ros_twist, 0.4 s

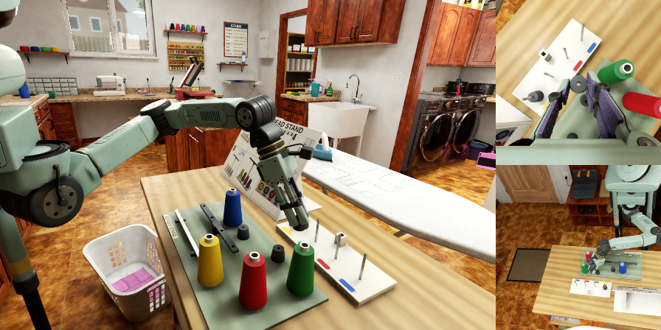R 730 -222 133, 29 -39 -88, -79 -61 1, 28. Base. Camera 383 -638 448, 42 83 -36, 89 -45 2

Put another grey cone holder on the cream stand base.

twist: {linear: {x: 0.133, y: -0.162, z: -0.005}, angular: {x: 0.02, y: 0.01, z: -0.04}}
gripper: {position: 0.000}
cmd_vel: {linear: {x: 0.000, y: 0.000}, angular: {z: 0.000}}
